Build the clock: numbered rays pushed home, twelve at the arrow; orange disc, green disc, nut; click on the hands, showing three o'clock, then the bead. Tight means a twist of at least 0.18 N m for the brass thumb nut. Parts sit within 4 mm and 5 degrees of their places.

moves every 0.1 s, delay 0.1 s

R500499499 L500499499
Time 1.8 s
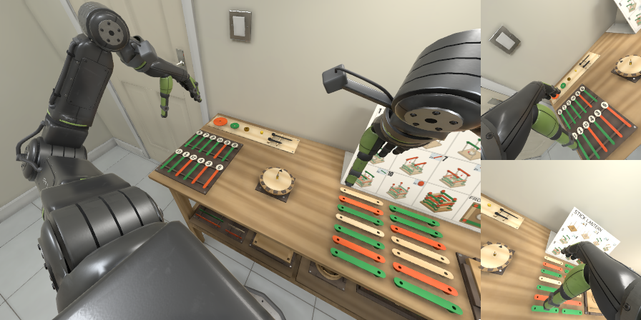C547 R562563312500600500565500576096t515488623i521606624m504606625r487607622l472604602e606523244 L459563369500600501434501425096t515512623i521394624m504394625r487393622l472396602e403568316 E541546

R500497499 L500496499
R500490498e499491501 L500490498e500492500
R501482498e500483501 L500482498e500484499
R501476499e499477501 L501475499e500478500
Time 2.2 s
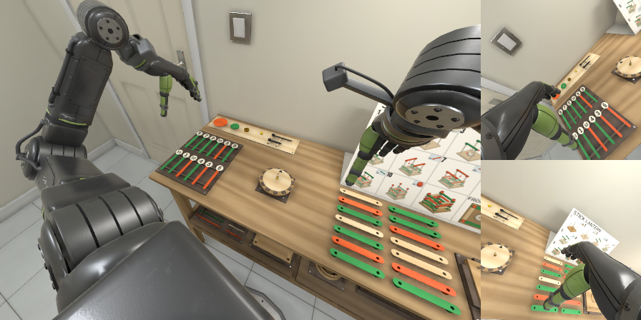C547 R562563312500600500565500576096t515488623i521606624m504606625r487607622l472604602e606522244 L459563368500600501434501425096t515512623i521394624m504394625r487393622l472396602e403568316 E541546

R501472499e498475501 L501471499e500475502
R500474499e498477501 L500474498e500477501
R500479498e499479501 L500479498e500480499
R500481498e500480501 L500480499e500481499
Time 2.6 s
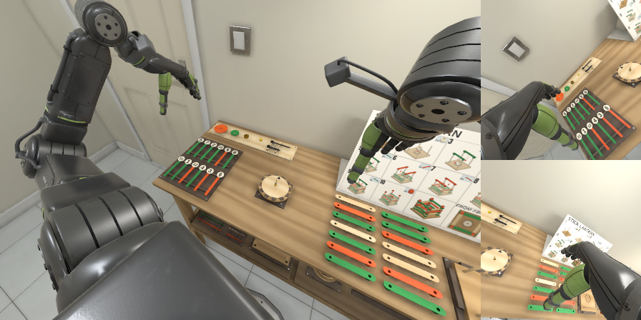C547 R562561312500600500565500576096t515488623i521606624m504606625r487607622l472604602e606522244 L459562368500600501434501424096t515512623i521394624m504394625r487393622l472396602e403567316 E541546

R500478499e499479501 L500478499e500480500
R500481499e499481501 L500480498e500482499
R500488498e500485502 L500487498e499487497
hold
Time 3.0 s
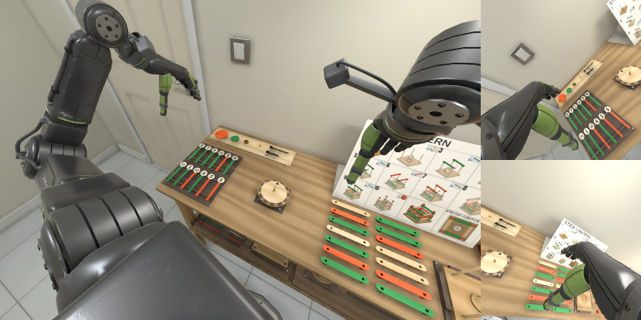C547 R562563312500600500565500576096t515488623i521606624m504606625r487607622l472604602e606522244 L459563368500600501434501425096t515512623i521394624m504394625r487393622l472396602e403568316 E541546

hold
R500499498
hold
hold
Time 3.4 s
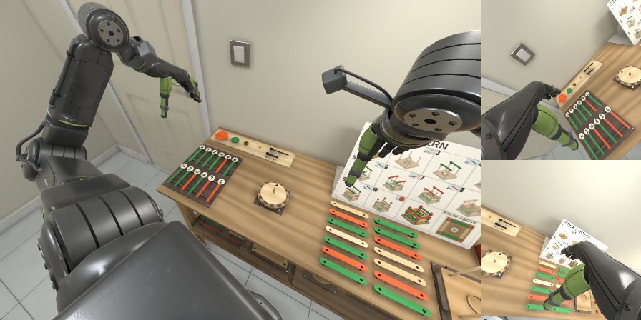C547 R562563312500600500565500576096t515488623i521606624m504606625r487607622l472604602e606522244 L459564368500600501434501425096t515512623i521394624m504394625r487393622l472396602e403568316 E541546

B500501500
B499505502
B499512506
B498519510
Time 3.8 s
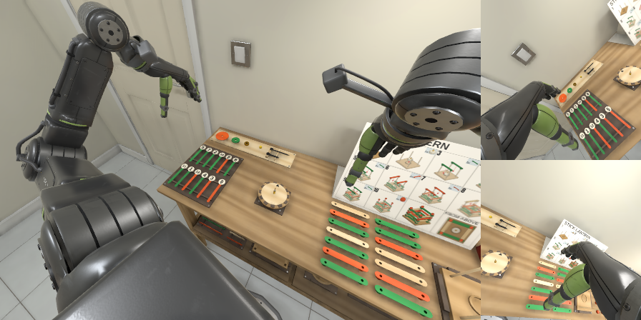C546 R562563313500600500565500576096t515488623i521606624m504606625r487607622l472604602e605522245 L459563369500600501434500425096t515512623i521394624m504394625r487393622l472396602e401568316 E541546

B497526512
B496532515
B495538518
B494543521
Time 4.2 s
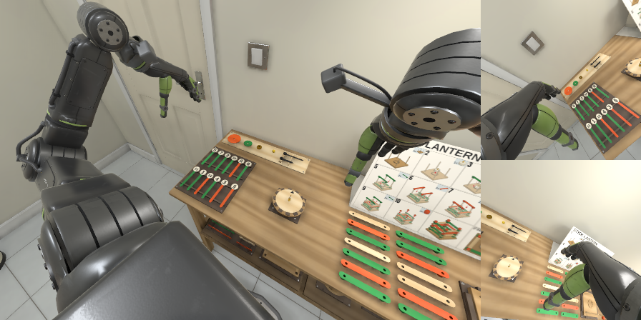C547 R562563313500600500565500576096t515488623i521606624m504606625r487607622l472604602e605522245 L459563369500600501434500424096t515512623i521394624m504394625r487393622l472396602e402568316 E541546

B493547522
B493551524
B493553526
B492556527
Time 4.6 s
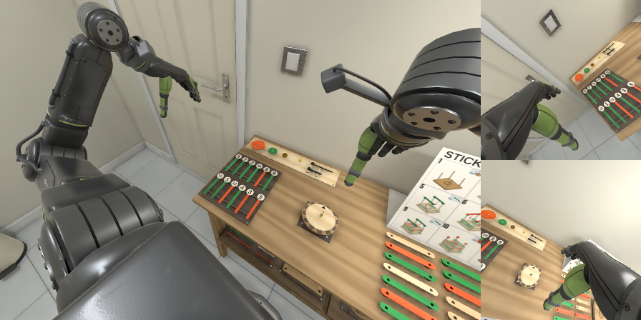C547 R562563312500600500565500576096t515488623i521606624m504606625r487607622l472604602e608522242 L459564369500600500434501424096t515512623i521394624m504394625r487393622l472396602e406568315 E541546

B492556527
B492558528
B492556527
B492554526
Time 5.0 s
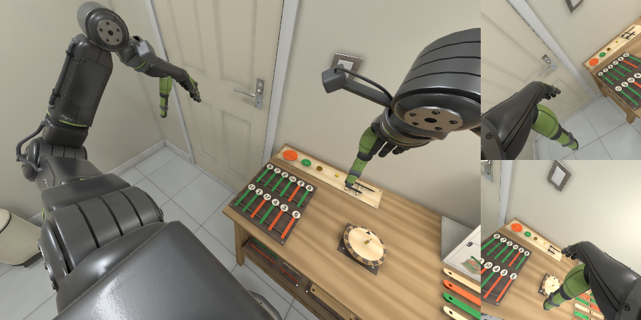C547 R562563312500600500565500576096t515488623i521606624m504606625r487607622l472604602e606522244 L459564368500600500434501424096t515512623i521394624m504394625r487393622l472396602e403568315 E541546

B493552525
B493550524
B494546522
B495541520
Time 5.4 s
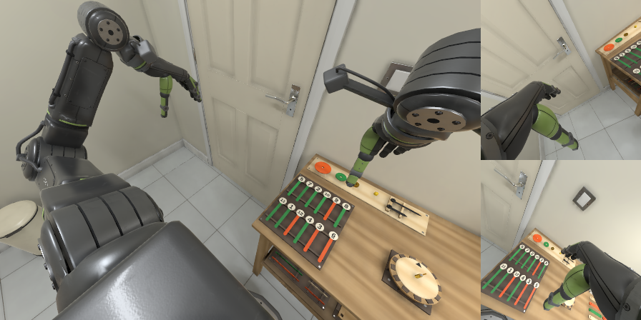C547 R563563312501600500565500576096t515488623i521606624m504606625r487607622l472604602e607522243 L460564368500600500434501425096t515512623i521394624m504394625r487393622l472396602e403568315 E541546

B495536517
B496530514
B497524512
B498517509
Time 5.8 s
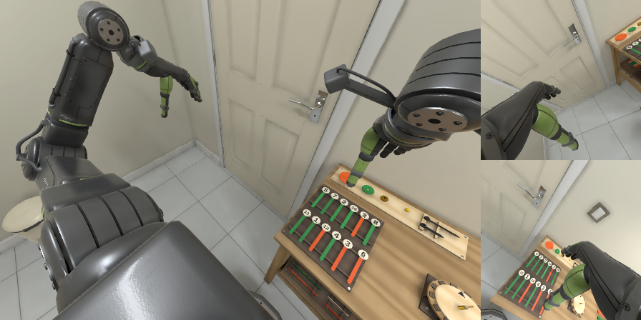C547 R563563312501600500565500576096t515488623i521606624m504606625r487607622l472604602e608522242 L460563368500600500434501425096t515512623i521394624m504394625r487393622l472396602e405568315 E541546

B499510505
hold
hold
hold
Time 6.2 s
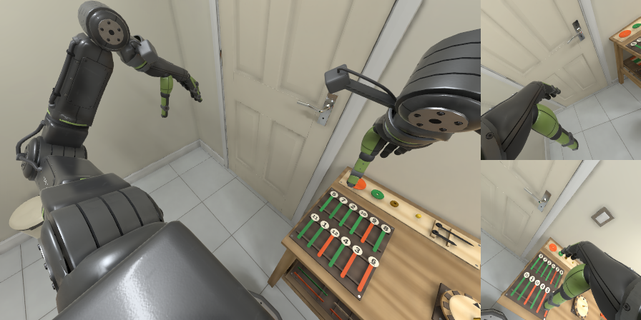C547 R563563312500600500565500576096t515488623i521606624m504606625r487607622l472604602e607523244 L460563368500600501434501425096t515512623i521394624m504394625r487393622l472396602e403568316 E541546

hold
hold
hold
hold
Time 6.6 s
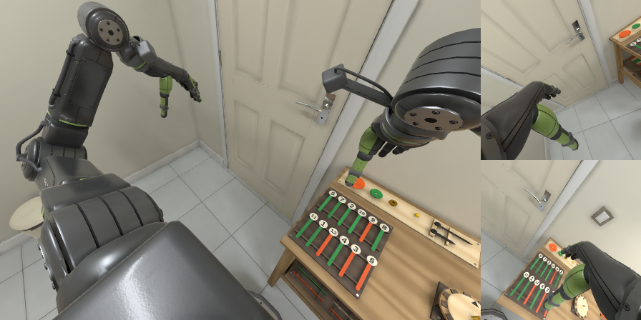C547 R562563312500600500565500576096t515488623i521606624m504606625r487607622l472604602e606522244 L459563368500600500434501424096t515512623i521394624m504394625r487393622l472396602e403568316 E541546

hold
hold
hold
E498500
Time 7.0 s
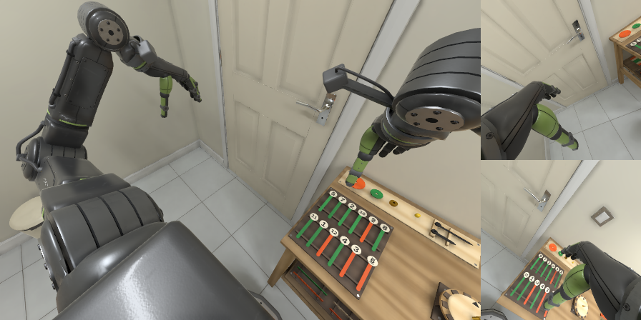C547 R562563312500600500565500576096t515488623i521606624m504606625r487607622l472604602e606522244 L459563368500600501434501425096t515512623i521394624m504394625r487393622l472396602e403568316 E541546

E484500
E459501
E427502
E397502
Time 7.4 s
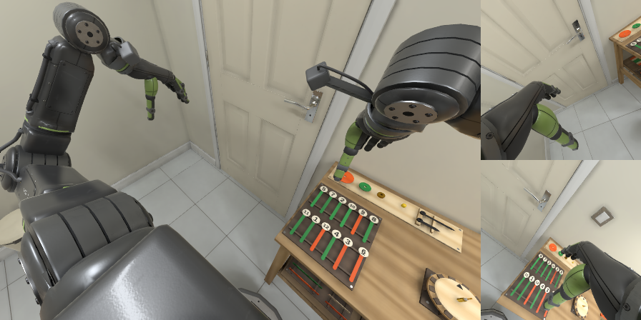C547 R550563320500600500553500585096t515488623i521606624m504606625r487607622l472604602e603522259 L440563361500600501446501416096t515512623i521394624m504394625r487393622l472396602e392568300 E533546

E372503
E354503
E345503
E345503
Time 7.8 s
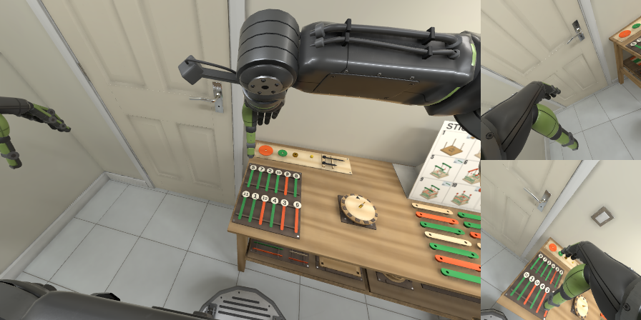C547 R492563331500600500496500600096t515488623i521606624m504606625r487607622l472604602e570522311 L378563303500600501503501400096t515512623i521394624m504394625r487393622l472396602e372568226 E499547

E356503
E375503
E402502
E435501
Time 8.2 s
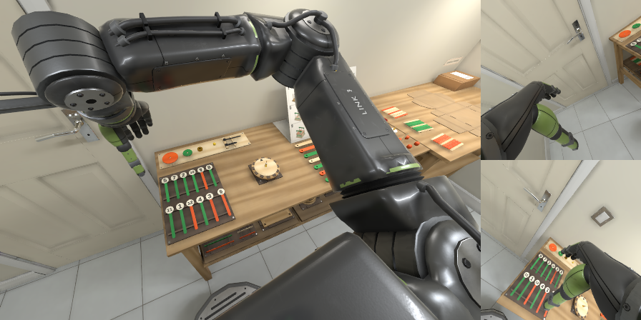C548 R436563307500600500439500580096t515488623i521606624m504606625r487607622l472604602e512522335 L359563218500600500560501420096t515512623i521394624m504394625r487393622l472396602e399568151 E464548

hold
hold
hold
hold
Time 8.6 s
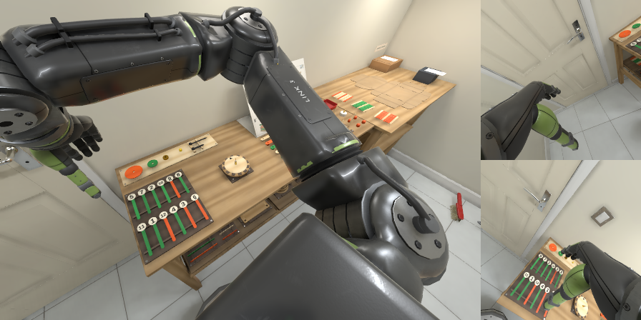C548 R430563301500600500433500574096t515488623i521606624m504606625r487607622l472604602e504522335 L361563206500600500566501425096t515512623i521394624m504394625r487393622l472396602e405568143 E459548

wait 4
Ri501500500r500492501l500499501
Ri502500500m501500500r500462496l502480507
Rm502500500r502437471l505448498
Ri502500500m502500500r502446450l507437471
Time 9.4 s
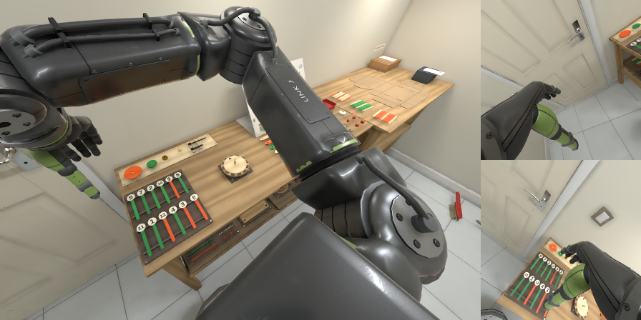C548 R430563301500600500433500574096t515488623i523605624m505606625r487567616l474581609e504522335 L361563206500600500566501425096t515512623i521394624m504394625r487393622l472396602e405568143 E459548

Rr502473451l505458452
Rr501495472
Rl500500482
hold
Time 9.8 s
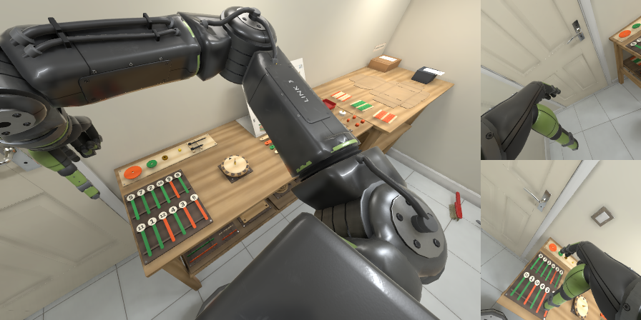C548 R430563301500600500433500574096t515488623i524605624m506606625r490540567l478538561e504522335 L361563206500600500566501425096t515512623i521394624m504394625r487393622l472396602e405568143 E459548

Rr500500499l501500498
R502501500499498499500
R503503500498496498500
R504505500497493497500e500513505
R505508500496489495500e501520508
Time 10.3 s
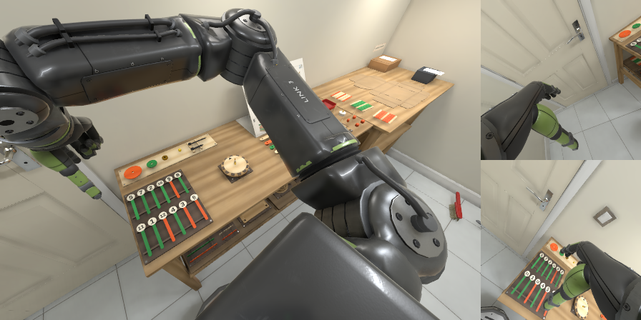C548 R431564301503600498429504570096t515488623i524605624m506606625r490540566l479538560e504525337 L361563206499600500566501425096t515512623i521394624m504394625r487393622l472396602e405568143 E459548

R507511501495487494500e503523510
R508513502494484495500e506526511
R509515502493481495500e508532512
R511516504493479495500e509536511
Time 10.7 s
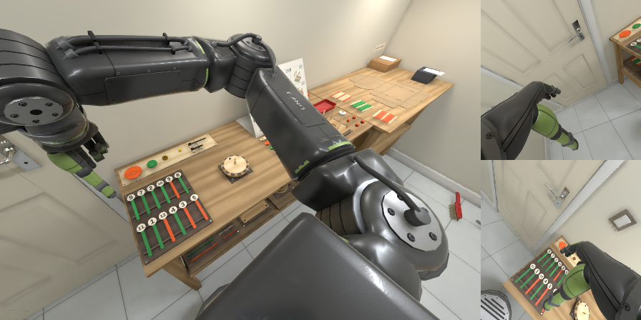C548 R434570301513599491415516550096t515488623i524605624m506606625r490540566l479538560e507537342 L361563206500600500566501425096t515512623i521394624m504394625r487393622l472396602e406568143 E459548

R511517506493478497500e512537510
R512519509493477498500e515541509 Le500502500
R514521512493476500500e518545507
R515522514493476502500e521543505
